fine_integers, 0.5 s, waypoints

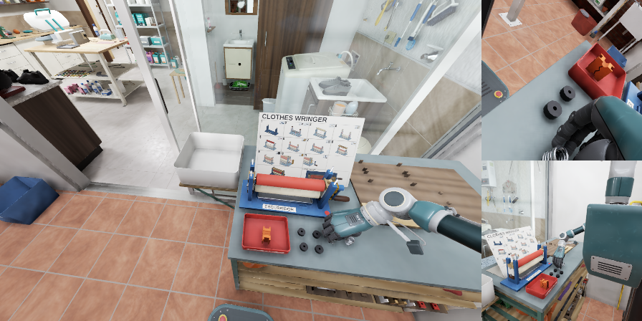R 386 -284 28, 1 1 -100, -23 97 1, 15, tips 15 33 124, 21 64 126, 4 62 125, -13 57 122, -28 59 109. Base. Camera 132 6 630, 69 10 -72, 14 -99 0
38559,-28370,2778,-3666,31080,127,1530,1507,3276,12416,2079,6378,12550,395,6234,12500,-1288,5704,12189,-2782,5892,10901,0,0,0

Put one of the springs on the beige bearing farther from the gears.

38526,-28274,7278,-3670,31081,127,30,1582,4023,12217,2073,5871,12446,393,5922,12399,-1306,5740,12190,-2778,5931,10901,0,-8,-2
